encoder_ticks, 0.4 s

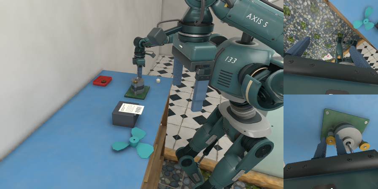R joints 82 81 -81 104 -91 91 24, 402 -430 105, 0 0 -100, 0 100 0, 25. L joints 146 48 -121 72 120 -113 20, 441 370 415, 1 0 -100, 0 -100 0, 110. Torso joints 381. Base. Camera 619 746 635, -17 -85 -49, -98 19 1
2978,2966,1122,3237,1010,3082,2316,25,3712,2596,673,2872,3409,757,2280,110,381,0,0,2048

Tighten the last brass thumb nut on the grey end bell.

2956,2965,1146,3236,1008,3085,2957,0,3712,2595,672,2871,3409,757,2280,110,381,0,0,2048
